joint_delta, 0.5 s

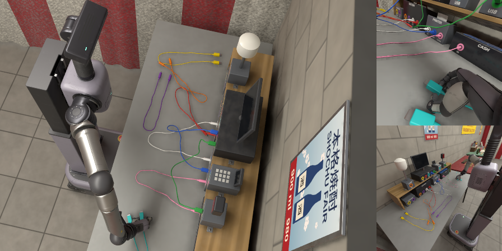R joints 102 56 -12 69 -126 60 72, 368 -414 -3, -15 46 -88, 95 32 1, 10, tips 16 22 90, 15 53 91, 5 37 62, -9 34 56. Torso joints 794. Base. Camera 524 -758 1816, -2 42 -91, 98 21 7

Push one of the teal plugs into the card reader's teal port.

R495500504498501500499499t498497500i501492501m500500500r500500500 B500500500
